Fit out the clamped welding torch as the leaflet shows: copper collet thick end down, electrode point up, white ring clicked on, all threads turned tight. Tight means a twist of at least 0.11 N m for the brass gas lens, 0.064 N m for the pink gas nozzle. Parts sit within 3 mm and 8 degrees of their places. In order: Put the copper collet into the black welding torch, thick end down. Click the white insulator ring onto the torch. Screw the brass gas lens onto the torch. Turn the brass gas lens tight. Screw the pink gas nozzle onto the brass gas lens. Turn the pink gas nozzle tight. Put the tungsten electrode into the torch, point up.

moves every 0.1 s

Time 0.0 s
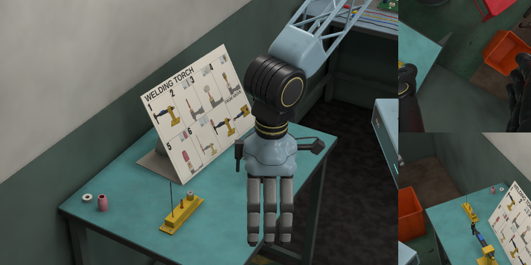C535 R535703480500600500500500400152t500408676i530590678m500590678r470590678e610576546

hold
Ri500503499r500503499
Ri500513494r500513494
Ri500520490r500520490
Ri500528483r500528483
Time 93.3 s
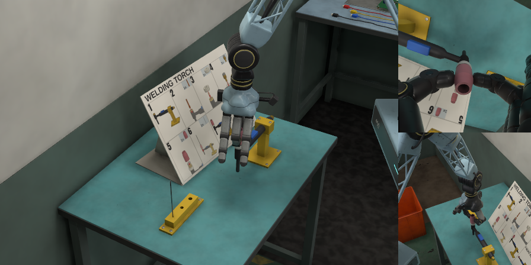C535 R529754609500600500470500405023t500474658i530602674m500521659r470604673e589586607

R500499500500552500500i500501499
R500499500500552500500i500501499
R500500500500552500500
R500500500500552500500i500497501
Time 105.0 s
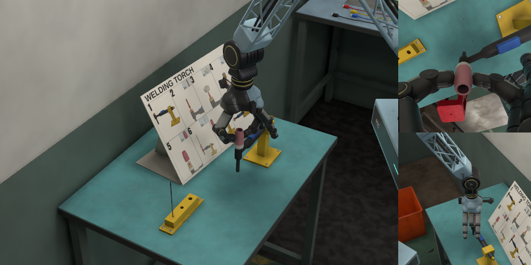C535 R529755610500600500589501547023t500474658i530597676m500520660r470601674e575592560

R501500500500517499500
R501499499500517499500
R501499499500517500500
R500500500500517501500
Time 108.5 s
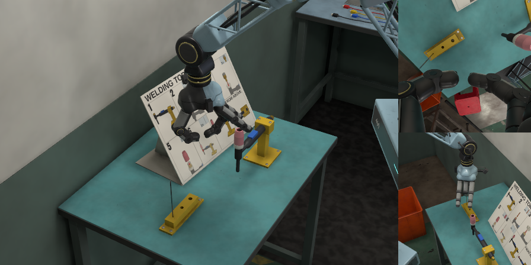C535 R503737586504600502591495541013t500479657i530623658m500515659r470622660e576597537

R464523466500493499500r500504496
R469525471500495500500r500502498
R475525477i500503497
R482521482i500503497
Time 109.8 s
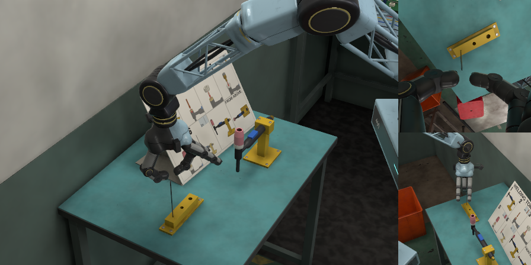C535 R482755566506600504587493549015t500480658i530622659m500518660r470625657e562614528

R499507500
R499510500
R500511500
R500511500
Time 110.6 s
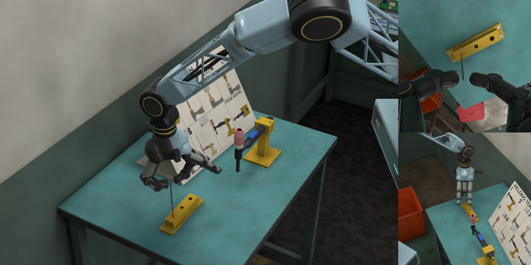C535 R482762566506600504587493549015t500480658i530622659m500518660r470625657e559618528

hold
hold
R500500500500499500500t500504500i500503497m500497500
R500500501500498500500t500505500m500495500
Rt500505500m500495500
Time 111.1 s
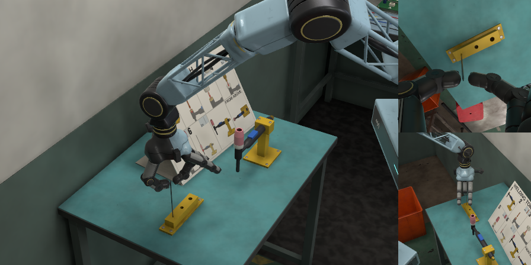C535 R482762567506600504586493550010t500482658i530622660m500516660r470625657e559618528

Rt500504500i500503497m500495500
Rt500504500m500495500
Rt500504500m500495500
Rt500504500m500495500
Rt500500499m500499499
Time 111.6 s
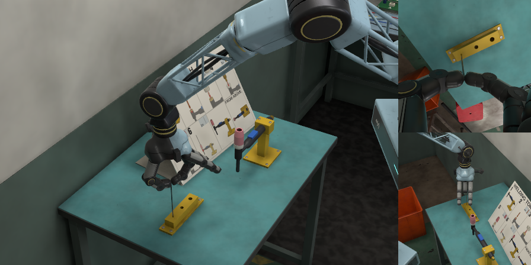C535 R482762567506600504586493551000t500487659i530621660m500510661r470625657e559618528

Rt500501498i500502498m500496497r500497503
R500500500t500503497i500498502m500493495r500493506
R500495500500501500500i500494505r500493506
R500489500t500504498i500492506m500493497r500492506
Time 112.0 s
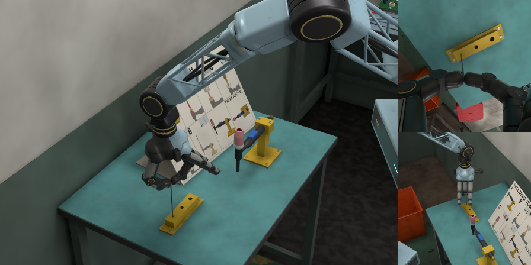C535 R482761567506600504586493550000t500487657i530618663m500508659r470619662e559618528

R500479500500501500500i500492506r500492506
R501469500i500494505r500492506
R504459503t500505498i500494504r500492505
R509453508i500497502r500492505
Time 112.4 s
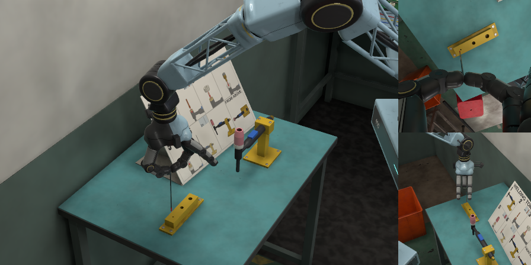C535 R483749567506600504587493549000t500487658i530610669m500508660r470610668e565611529

R516451515m500493496r500492505e526472507
R523453521r500492505
R528456526
R531458530
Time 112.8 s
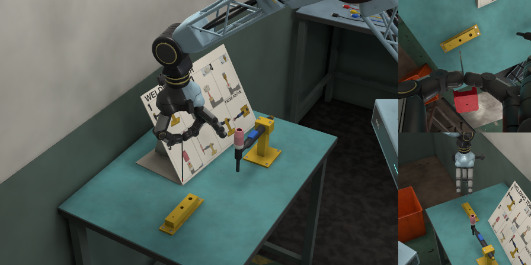C535 R492728575505600503587494549000t500487658i530605672m500508660r470601674e578597534

R533460531
R534461531
R536465533
R537470535
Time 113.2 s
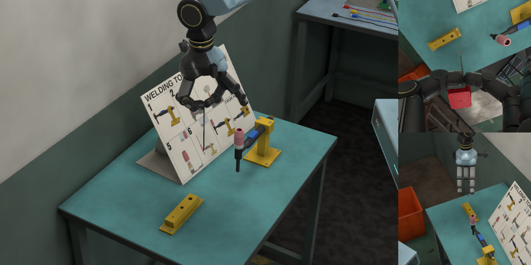C535 R506712589505600503587494549000t500487658i530605672m500508660r470600675e593584543

R538480536
R537490534
R532499530
R526505525
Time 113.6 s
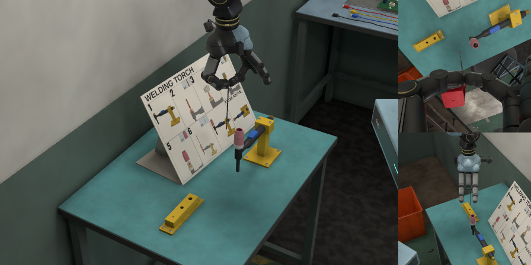C535 R520706601505600503587494549000t500487658i530605672m500508660r470600675e604577552

R520508518
R514508513
R509506509
R505504506
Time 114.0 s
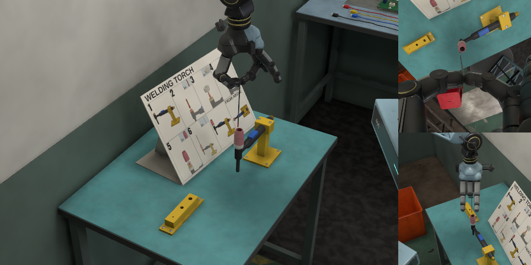C535 R528709609506600503587494549000t500487658i530605672m500508660r470600675e606576555

R503503503
R501502501
R500502500500499500500
hold
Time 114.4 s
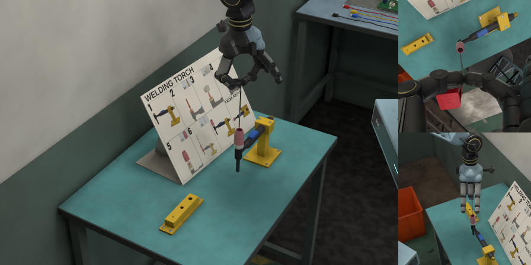C535 R529711610506600504586493550000t500487658i530605672m500508660r470600675e605576555

hold
hold
hold
R500502500
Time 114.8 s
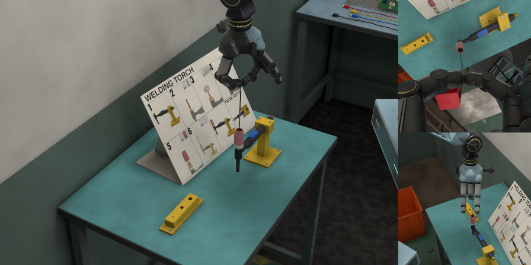C535 R529711610506600504586493550000t500487658i530605672m500508660r470600675e605576555

R500504499501500499500
R500505499
R499505498501500499500
R500506499501500499500
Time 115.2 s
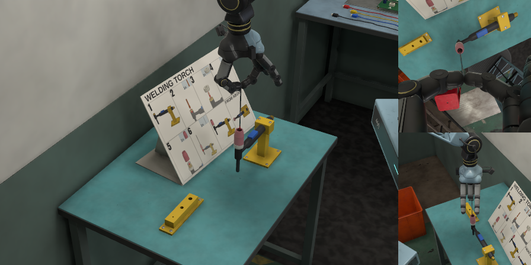C535 R529713610507600505586492550000t500487658i530605672m500508660r470600675e603577554

R500506500
R500506500
R500505500
R500505500
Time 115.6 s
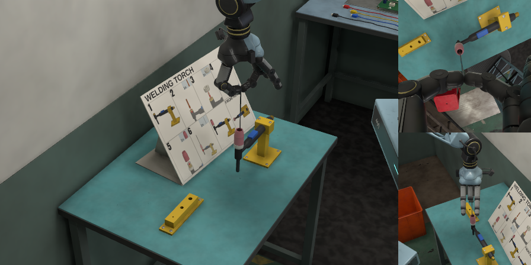C535 R529716609508600505586491550000t500487658i530605672m500508660r470600675e601578553

R500505500
R500505500
R500505500
R500506500
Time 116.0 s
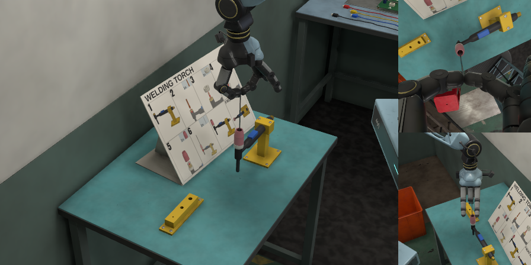C535 R529718609508600505586491550000t500487658i530605672m500508660r470600675e599579553

R500506501
R500506501
R500499500
hold
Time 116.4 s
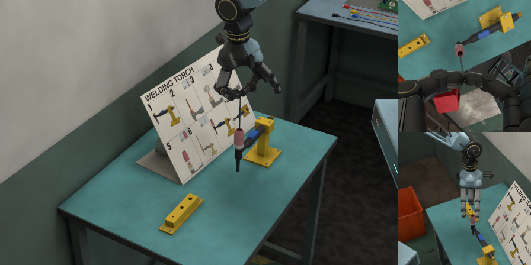C535 R529719610508600505586491550000t500487657i530605672m500509660r470600675e598579552

hold
hold
hold
hold
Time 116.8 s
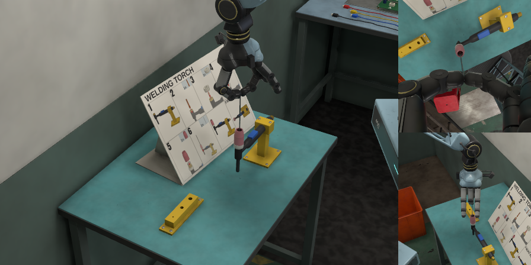C535 R529719610508600505586491550000t500487658i530605672m500509660r470600675e598579552

R501499499
R501498499501500501500
hold
R501500500501500501500
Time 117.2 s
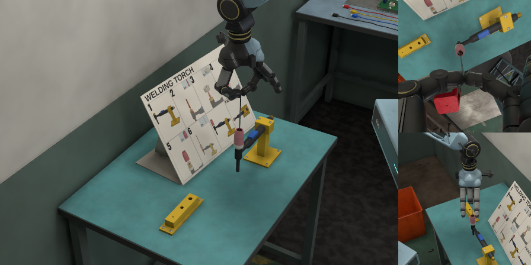C535 R529718609506600506586491550000t500487658i530605672m500509660r470600675e600579552

hold
hold
R500499500
hold
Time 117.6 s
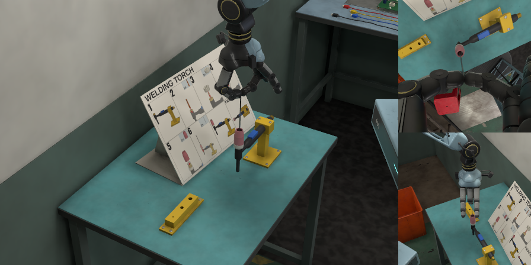C535 R529718609506600507586491550000t500487658i530605672m500509660r470600675e600579552

hold
hold
R499500501
hold
R500501501
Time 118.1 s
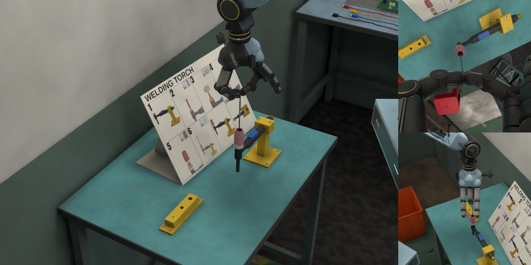C535 R529718609506600507586491550000t500487658i530605672m500509660r470600675e600579552

R500502500
R500503500
R500504500
R500504500
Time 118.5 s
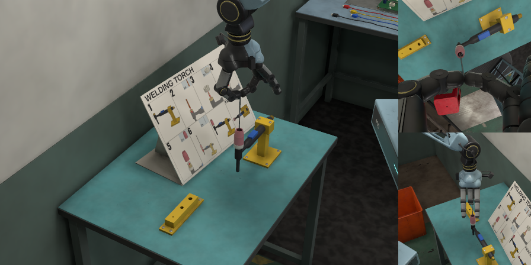C535 R529720609506600507586491550000t500487658i530605672m500509660r470600675e599579552

R500503500
R500503500
R500504500
R500504500
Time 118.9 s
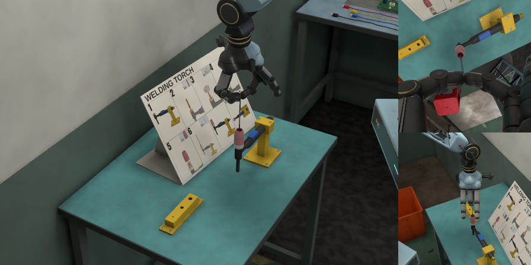C535 R529721609506600507586491550000t500487658i530605672m500509660r470600675e598580552

hold
hold
hold
R500505500
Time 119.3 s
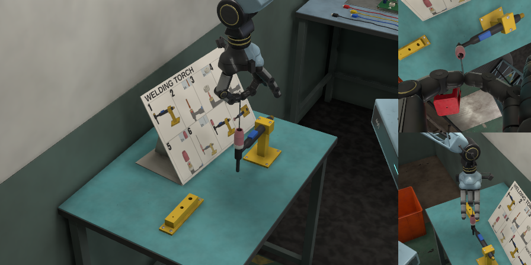C535 R529722609506600507586491550000t500487658i530605672m500509660r470600675e597580552

R500510500
R500515501
R500519501
R500521500
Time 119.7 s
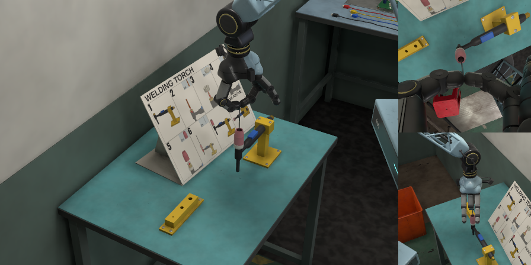C535 R529729610506600507586491550000t500487658i530605672m500509660r470600675e592582551

R500522500
R500521500500500501500
R500520500
R500519500
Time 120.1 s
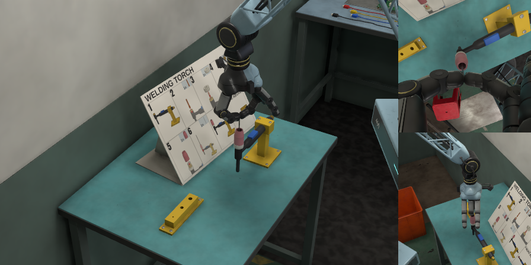C535 R529737610506600507586492550000t500487658i530605672m500509660r470600675e586586551

R500517500
R500514500
R500511500
R500507500
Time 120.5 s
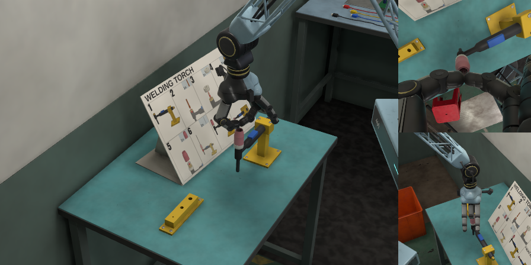C535 R529744609506600507586492550000t500487658i530605672m500509660r470600675e581589552

R500504501
R500502501
hold
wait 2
Rt500502499i500501499m500496498
